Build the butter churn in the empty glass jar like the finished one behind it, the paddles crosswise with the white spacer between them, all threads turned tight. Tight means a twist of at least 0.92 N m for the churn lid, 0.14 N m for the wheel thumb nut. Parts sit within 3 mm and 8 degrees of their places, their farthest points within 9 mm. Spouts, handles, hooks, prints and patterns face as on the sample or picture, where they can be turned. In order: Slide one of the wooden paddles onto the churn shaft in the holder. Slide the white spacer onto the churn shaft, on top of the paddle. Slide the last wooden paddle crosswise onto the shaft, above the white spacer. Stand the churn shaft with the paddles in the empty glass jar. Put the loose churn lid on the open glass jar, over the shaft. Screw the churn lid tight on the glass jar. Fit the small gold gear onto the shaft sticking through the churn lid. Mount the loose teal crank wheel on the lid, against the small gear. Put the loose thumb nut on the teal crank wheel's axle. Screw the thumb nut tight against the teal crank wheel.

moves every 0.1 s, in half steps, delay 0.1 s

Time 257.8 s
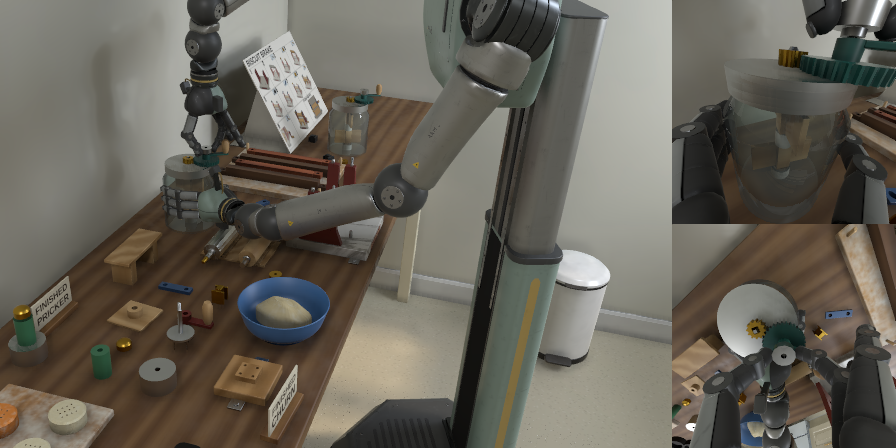C528 R433648616500600500572500570024t500479645i523585642m500520646r477583644e478549668 L425677615433509573574500568114t500567646i523436647m500435647r477435647e536631534

Rt500495499m500504500
Rm500505500
Rt500497500
Rt500499500m500504501
hold
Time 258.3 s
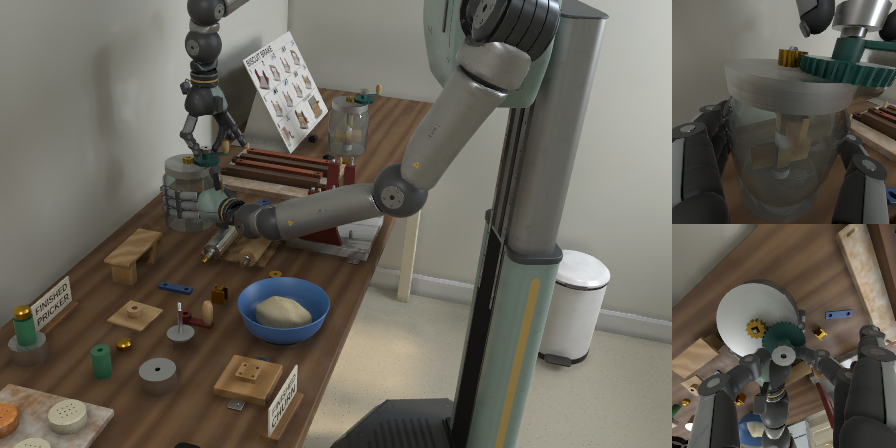C528 R433649616501600500571500570031t500474644i523588640m500523645r477587641e478549668 L425677615433509573574500568114t500567646i523436647m500435647r477435647e536631534

R502498498500494500500t500501500
R502498498500466500500
R502498500500436500500
R502498498500414500500i500503498m500500501r500503498
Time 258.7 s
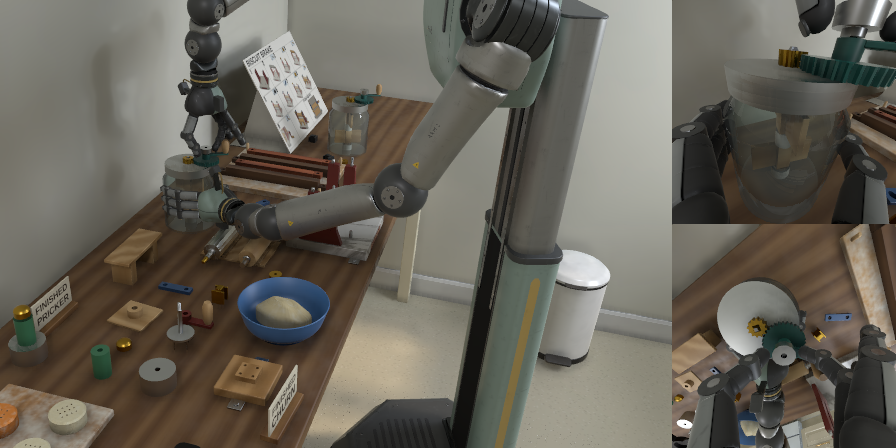C528 R433648616501600500563500578033t500475644i523588640m500525646r477587641e478548667 L425677615433509573574500568114t500567646i523436647m500435647r477435647e536631534

R502496498502402500500t500499500i500508494m500499500r500509494
R502496498500396500500i500511492
R502496498500394498500i500510492r500508494e498472482
R502496500500396500500i500507494r500507494
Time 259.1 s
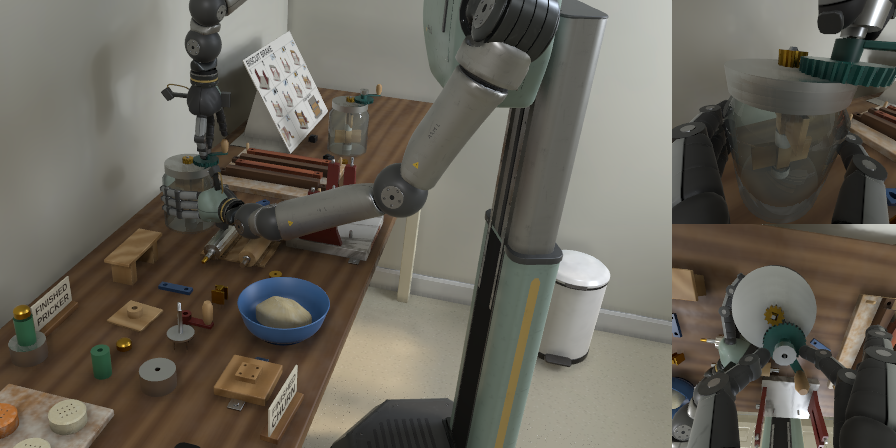C528 R433648616500600500497500600033t500475644i523594636m500525647r477593637e477544666 L425677615433509573574500568114t500567646i523436647m500435647r477435647e536631534

R502496498500396500500i500505496r500507494
R502498498502408498500
R500496498502424500500r500504497
R502496498500454500500
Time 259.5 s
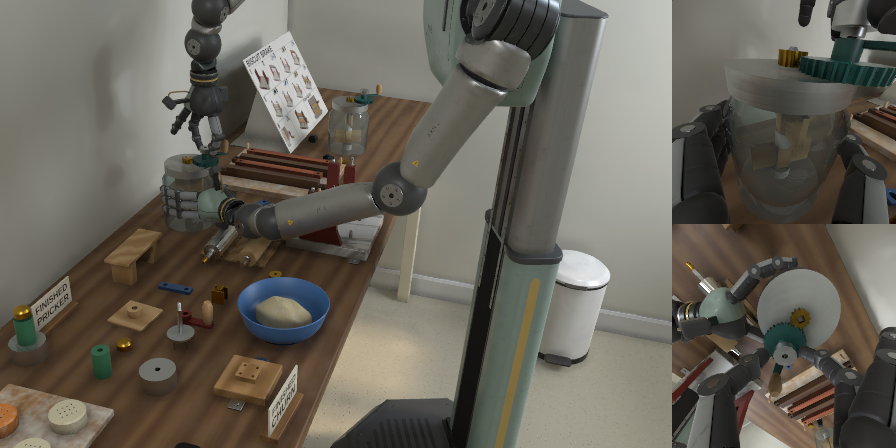C528 R433648616500600500434501576033t500474644i523601630m500525646r477600632e477538663 L425677615433509573574500568114t500567646i523436647m500435647r477435647e535631534

R504498500500484500500
hold
Rr500501499
R502498498t500501500m500499500r500501499
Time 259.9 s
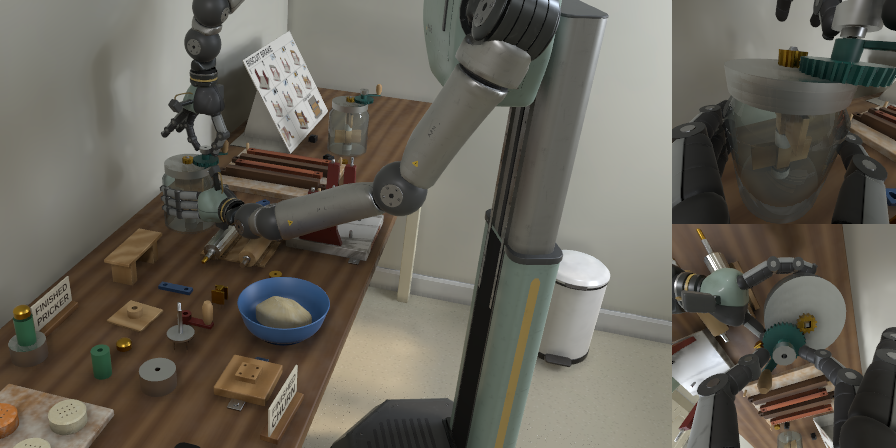C528 R433648616500600500416500554033t500474644i523603629m500525646r477601630e478536662 L425677615433509573574500568114t500567646i523436647m500435647r477435647e535631535

Rt500504500m500495500
hold
Rm500495500
Rt500504500m500495500 Lt500475503i500514502m500513502r500511502
Rt500504500m500496500
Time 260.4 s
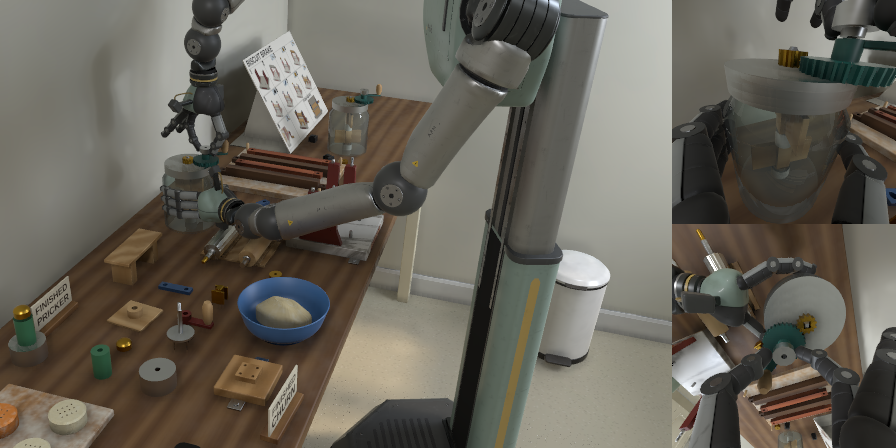C528 R433648616500600500416500554026t500477644i523603629m500520646r477601631e478536662 L425677615433509573574500568114t500567646i523436647m500435647r477435647e535631535

Rm500500501
Rm500494498
Rt500510497i500497502m500482493r500499501
R502498500t500517493i500494505m500470486r500496503
Rt500518492i500494505m500470485r500493506
Rt500518492i500494505m500472486r500493506
Rt500517493i500494505m500474488r500494505
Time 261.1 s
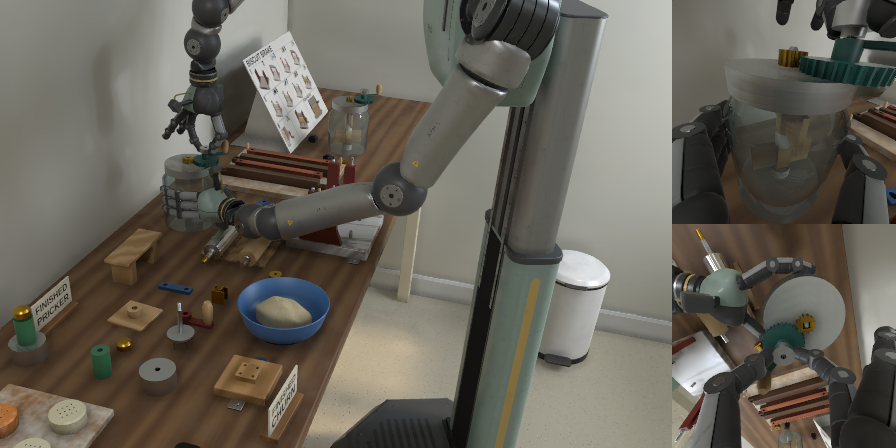C528 R433648616500600500416500554019t500480644i523597634m500517646r477597634e477536662 L425677615433509573574500568114t500567646i523436647m500435647r477435647e536631534

Rt500516494i500493505m500475489r500494504
R502498498500506500500i500493505r500496503
R502498498500534500500t500515494m500476489
R504500498500564502500i500495503r500496502
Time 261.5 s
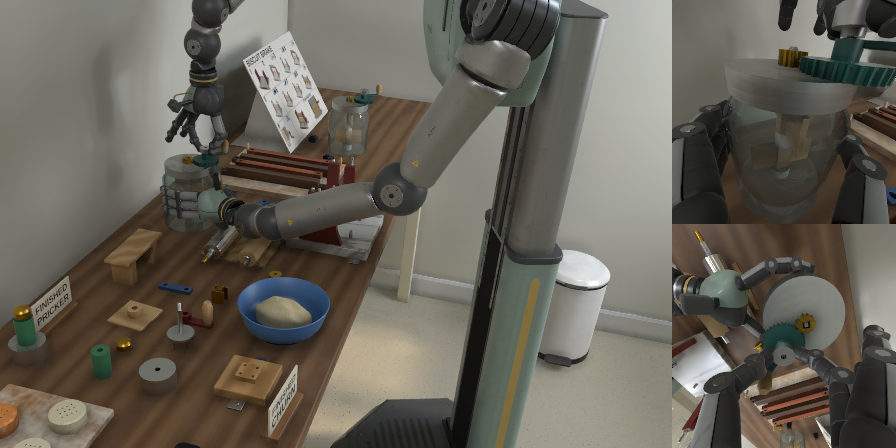C528 R433648616500600500419500558019t500480644i523590639m500517646r477590639e477537662 L425677615433509573574500568114t500567646i523436647m500435647r477435647e536631534

R504500498500586502500m500476490r500498501
R504502498498598502500
R504502498498604502500i500497502r500497502
R504502498500604500500
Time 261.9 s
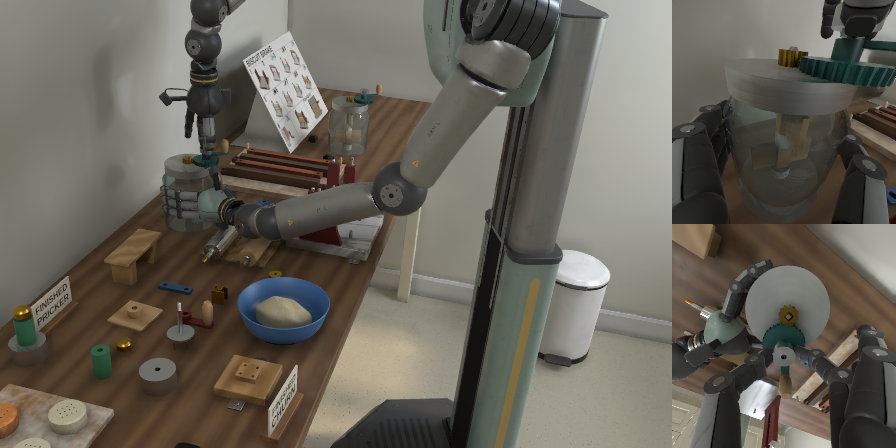C528 R433648616500600500473500596019t500481644i523586642m500517646r477588641e477541665 L425677615433509573574500568114t500567646i523436647m500435647r477435647e535631534

R504502498500602500500
R504502496500604500500
R504502496500592500500t500514495i500501499m500477490r500501499e498520502
R504502496500576502500
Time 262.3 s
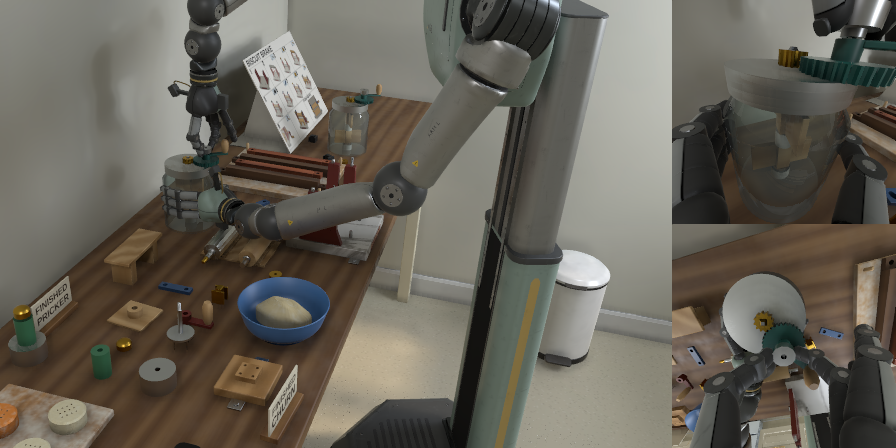C528 R433648616500600500541500591019t500481644i523584643m500517646r477584643e477547667 L425677615433509573574500568114t500567646i523436647m500435647r477435647e535631534

R504502496500544502500
R504502496500514500500i500498501r500498501
hold
hold
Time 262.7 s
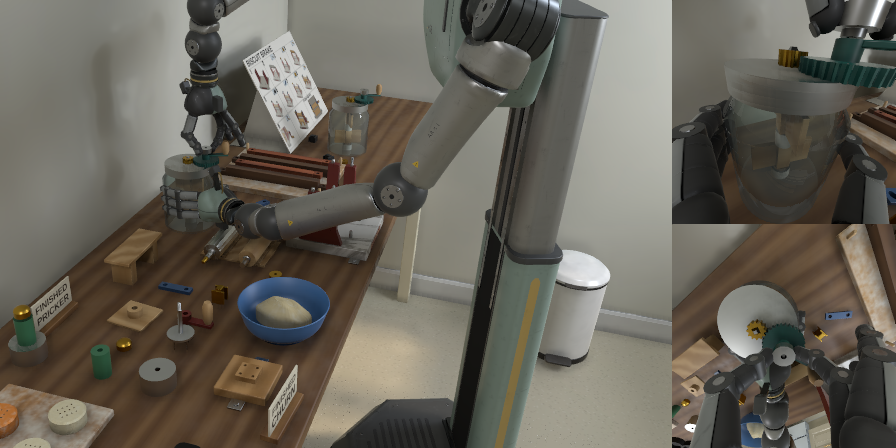C528 R433648616500600500571500570019t500481644i523585642m500517646r477585642e478549668 L425677615433509573574500567114t500567646i523436647m500435647r477435647e536631534

Rt500507498i500499500m500488496r500499500
Rt500499500i500502499m500499500r500502499
Rm500501500
Rt500499500i500502499
R504500498t500499500m500501500
R504498498500500500500t500499500
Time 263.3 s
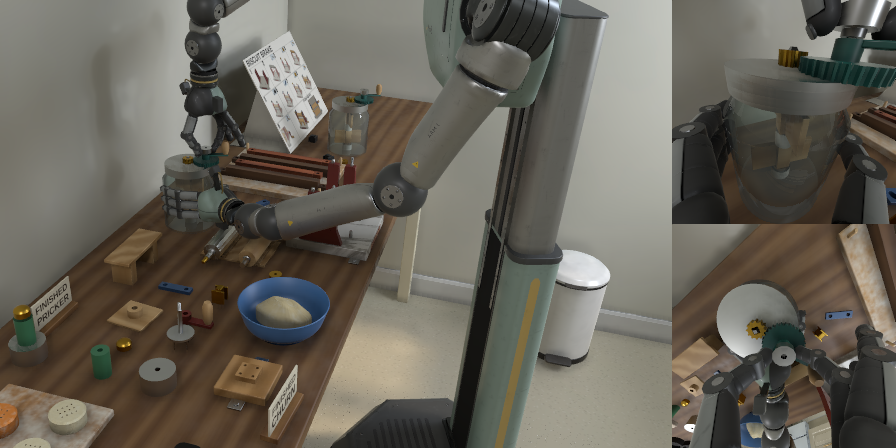C528 R433649616500600500571500570023t500479644i523584642m500519647r477586642e478549667 L425677615433509573574500567114t500567646i523436647m500435647r477435647e536631534

Rt500495500i500501499m500504500r500501499
Rt500494500i500510494m500506500r500509494
Ri500513492m500504500r500511493
Rt500498500i500512491r500512492
Rr500509492
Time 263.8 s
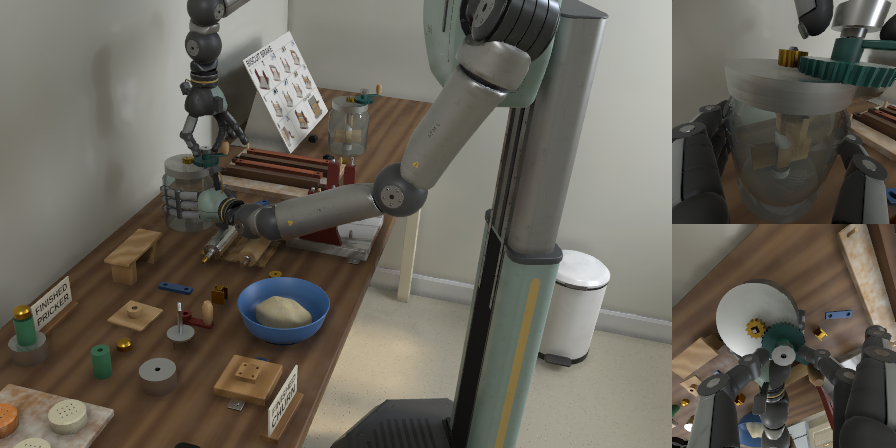C528 R433649616500600500571500570033t500473645i523594636m500524647r477594637e478549668 L425677615433509573574500568114t500567646i523436647m500435647r477435647e536631534

Ri500504497
R502498500500482500500r500504496
R502498500500450500500r500502498
R502498498500424500500i500504497
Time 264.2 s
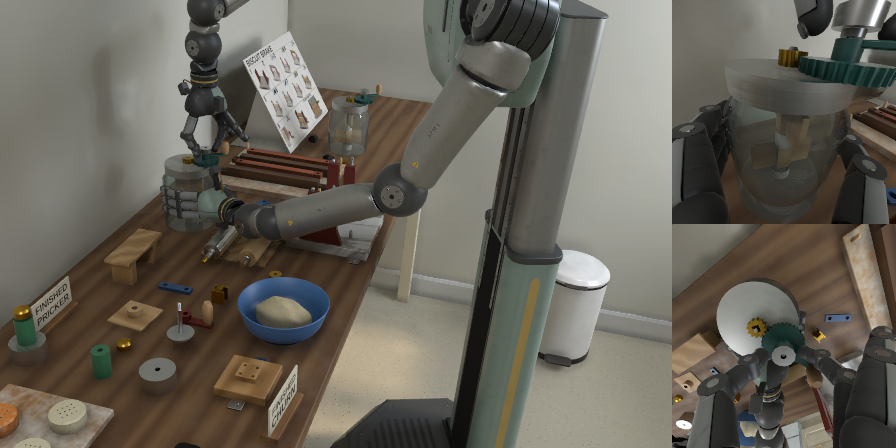C528 R433649616500600500567500574033t500473645i523596635m500524647r477597634e478549668 L425677615433509573574500568114t500567646i523436647m500435647r477435647e536631534

R502496498500406500500i500504496
R502496500500398498500i500504496
R500496498500394498500e498470482
R502498498502396500500
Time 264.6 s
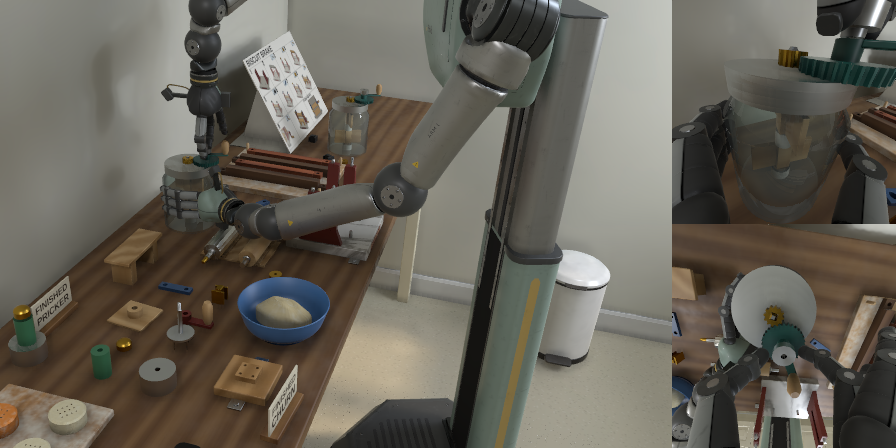C528 R433649616501600499497501600033t500473645i523601631m500524647r477596635e477545666 L425677615433509573574500568114t500567646i523436647m500435647r477435647e536631534

R502496498502396500500
R502496498500402500500
R502496500500412500500
R502498500500440498500
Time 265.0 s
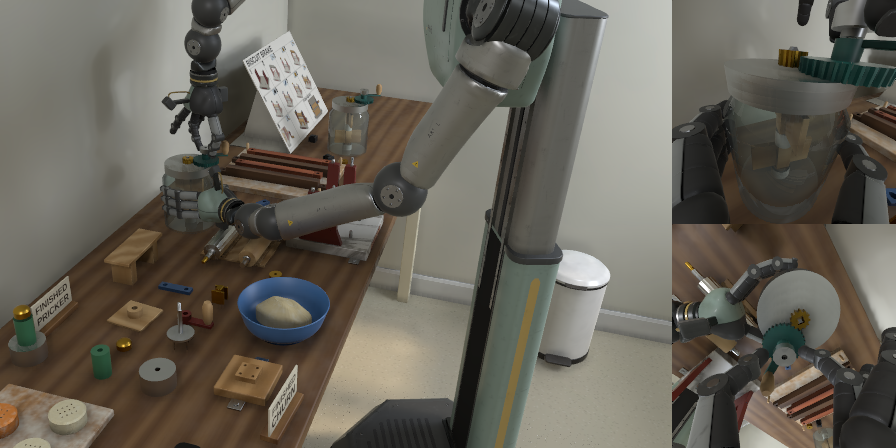C528 R433648616500600500428500570033t500473645i523602629m500524647r477596635e477538663 L425677615433509573574500568114t500567646i523436647m500435647r477435647e536631534

R502498498500472498500
hold
hold
R504498500
Rt500503501m500496500r500507494
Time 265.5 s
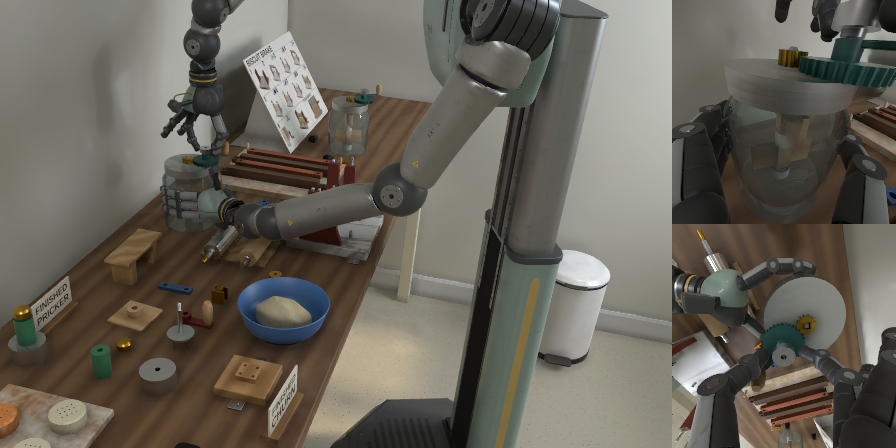C528 R433648616501600500416501554033t500473645i523602629m500524647r477596635e477537662 L425677615433509573574500568114t500567646i523436647m500435647r477435647e536631534

R504498500t500504501m500494500
Rt500504500
R504498498t500506500m500494500
Rt500506500
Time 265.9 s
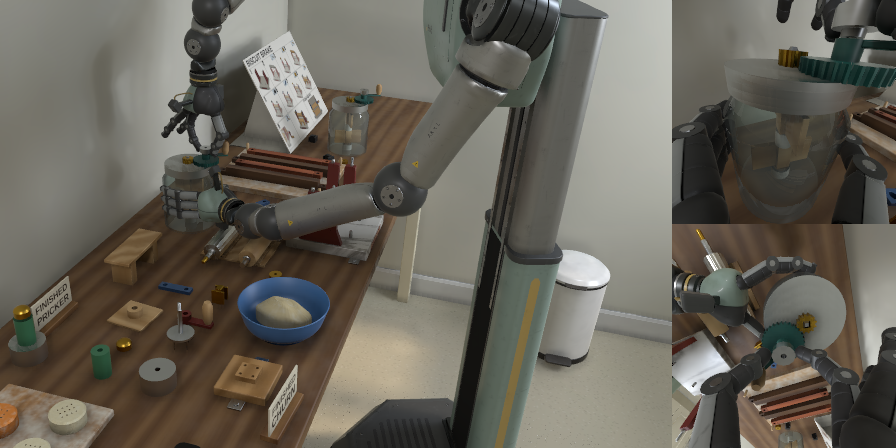C528 R433648616501600500416501554026t500476645i523602629m500520647r477600632e478537662 L425677615433509573574500568114t500567646i523436647m500435647r477435647e536631534

Rt500503499i500500501m500494498r500502498
R504498498500518502500t500509496i500497503m500484493r500499500
R504500498500550502500t500515493i500494505m500474488r500496503
R504500498500576500500i500494505m500477489r500494505
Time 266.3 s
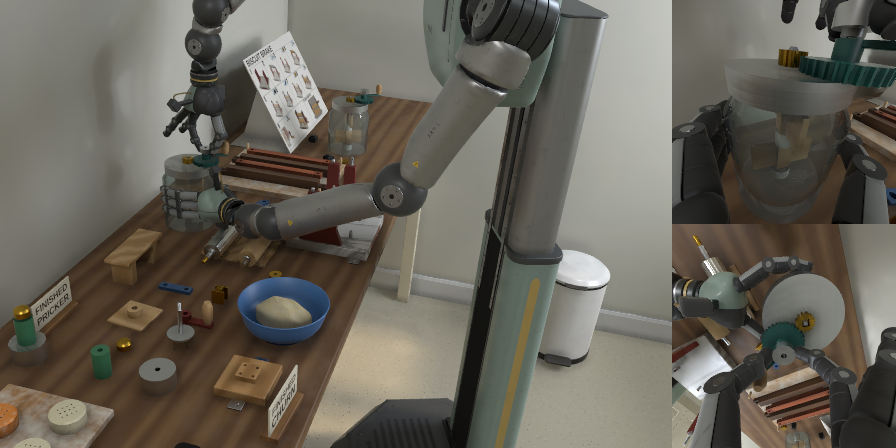C528 R433648616500600500422500563021t500480645i523601630m500518647r477599633e478537663 L425677615433509573574500568114t500567646i523436647m500435647r477435647e536631534

R504500498500592500500i500494505m500476489r500494504
R504500498500602502500t500515494i500494505m500474488r500496503
R504500498500606502500t500516493i500493505m500473487r500497502
R504500498500602502500i500493505r500495503
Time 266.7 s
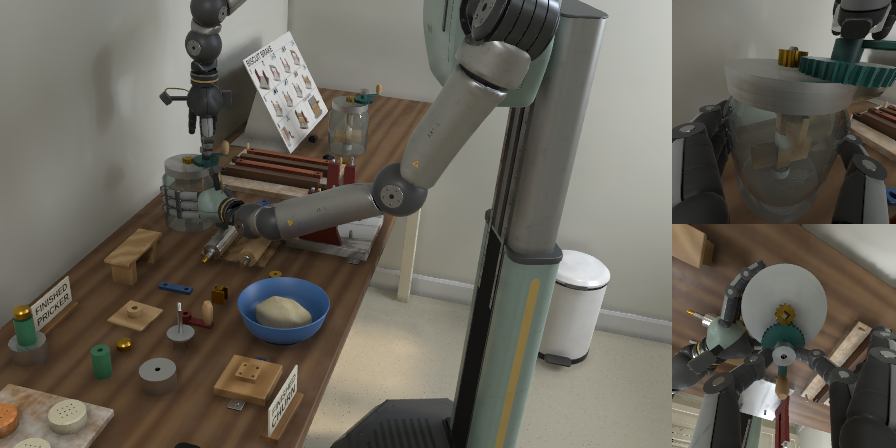C528 R433649616500600500483500599019t500480644i523594636m500517646r477591638e477542665 L425677615433509573574500568114t500567646i523436647m500435647r477435647e536631534

R504500498500604500500i500494504r500497502
R504500498500598500500t500517493i500494504m500473487r500497502
R504500498500588502500m500472487r500497502e500516504
R504500498500562502500 Le492494503
